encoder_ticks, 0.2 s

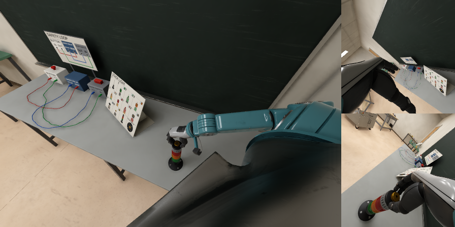R joints -6 65 -34 125 24 -43 34, 313 -271 245, 0 -1 -100, 91 42 0, 32, tips 15 23 125, 24 70 125, 6 70 125. L joints 159 -24 -81 11 93 -107 38, 343 -67 979, 21 -1 -98, -98 0 -21, 96, tips 15 12 123, 21 -106 124, 4 -106 125. Torso joints 572. Base. Camera 76 -48 827, 52 -41 -75, -61 -79 0
1981,2788,1657,3471,2318,1557,2434,32,15,23,125,24,70,125,6,70,125,3858,1770,1127,2177,3109,830,2480,96,15,12,123,21,-106,124,4,-106,125,572,0,0,2048

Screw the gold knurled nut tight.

2132,2859,1518,3407,2604,1685,2097,32,15,23,125,24,70,125,6,70,125,3858,1771,1127,2178,3110,830,2480,96,15,12,123,21,-106,124,4,-106,125,572,0,0,2048
